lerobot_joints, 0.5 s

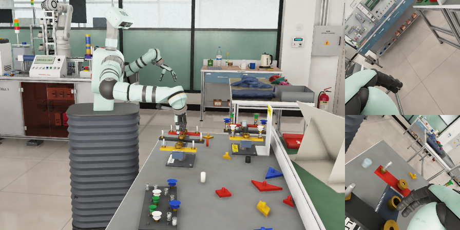R joints -11 78 15 82 145 -95 -52, 336 -542 941, 0 0 -100, 47 88 0, 42, tips 13 12 104, 20 67 105, 6 66 105. L joints 5 64 24 122 102 -105 45, 400 410 1039, 0 0 -100, -98 17 0, 81, tips 13 10 103, 18 -89 104, 3 -90 105. Torso joints 275. Base. Camera 82 -2085 1382, 14 96 -23, 99 -14 1
{"right_j1.pos": -11.1, "right_j2.pos": 78.5, "right_j3.pos": 14.8, "right_j4.pos": 82.4, "right_j5.pos": 144.8, "right_j6.pos": -94.5, "right_j7.pos": -51.6, "right_grip.pos": 52, "right_thumb_x.pos": 12.9, "right_thumb_y.pos": 11.7, "right_thumb_z.pos": 104.4, "right_index_x.pos": 19.9, "right_index_y.pos": 67.0, "right_index_z.pos": 105.2, "right_middle_x.pos": 5.7, "right_middle_y.pos": 65.9, "right_middle_z.pos": 105.4, "left_j1.pos": 4.8, "left_j2.pos": 63.5, "left_j3.pos": 24.2, "left_j4.pos": 122.5, "left_j5.pos": 101.6, "left_j6.pos": -104.6, "left_j7.pos": 44.8, "left_grip.pos": 100, "left_thumb_x.pos": 12.7, "left_thumb_y.pos": 10.3, "left_thumb_z.pos": 103.3, "left_index_x.pos": 17.8, "left_index_y.pos": -89.0, "left_index_z.pos": 104.3, "left_middle_x.pos": 3.4, "left_middle_y.pos": -89.5, "left_middle_z.pos": 105.3, "t1.pos": 274.5, "forward.pos": 0.0, "left.pos": 0.0, "turn_left.pos": 0.0}

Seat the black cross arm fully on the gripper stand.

{"right_j1.pos": -23.0, "right_j2.pos": 76.2, "right_j3.pos": 23.7, "right_j4.pos": 90.4, "right_j5.pos": 146.1, "right_j6.pos": -97.1, "right_j7.pos": -54.9, "right_grip.pos": 53, "right_thumb_x.pos": 11.9, "right_thumb_y.pos": 11.7, "right_thumb_z.pos": 104.4, "right_index_x.pos": 19.9, "right_index_y.pos": 67.1, "right_index_z.pos": 105.2, "right_middle_x.pos": 5.7, "right_middle_y.pos": 66.8, "right_middle_z.pos": 105.3, "left_j1.pos": 5.0, "left_j2.pos": 63.5, "left_j3.pos": 24.0, "left_j4.pos": 122.3, "left_j5.pos": 101.5, "left_j6.pos": -104.6, "left_j7.pos": 44.8, "left_grip.pos": 100, "left_thumb_x.pos": 12.7, "left_thumb_y.pos": 10.3, "left_thumb_z.pos": 103.3, "left_index_x.pos": 17.8, "left_index_y.pos": -89.0, "left_index_z.pos": 104.3, "left_middle_x.pos": 3.4, "left_middle_y.pos": -89.5, "left_middle_z.pos": 105.3, "t1.pos": 274.5, "forward.pos": 0.2, "left.pos": 0.0, "turn_left.pos": 0.0}
